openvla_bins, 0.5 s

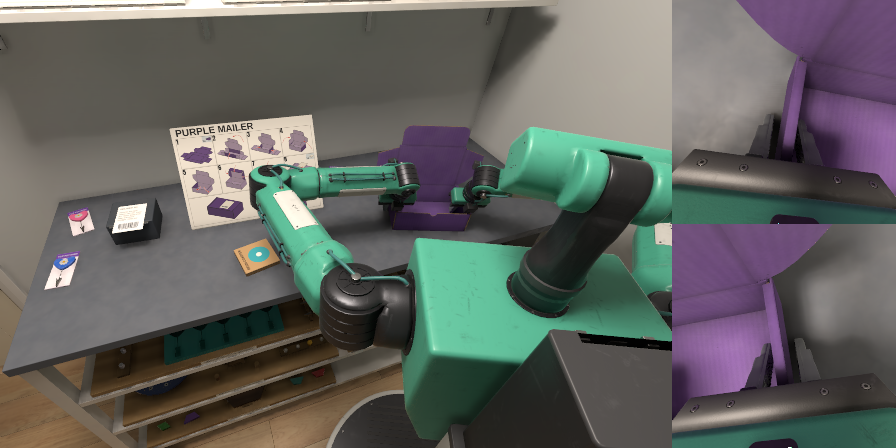R 408 -50 1159, -5 33 94, 100 3 4, 28. L 182 -56 1151, -5 32 95, 100 1 4, 27. Base. Camera 747, 4 -74 -67

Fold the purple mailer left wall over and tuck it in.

130 111 105 118 128 127 69 129 113 106 119 128 127 69 128 128 128
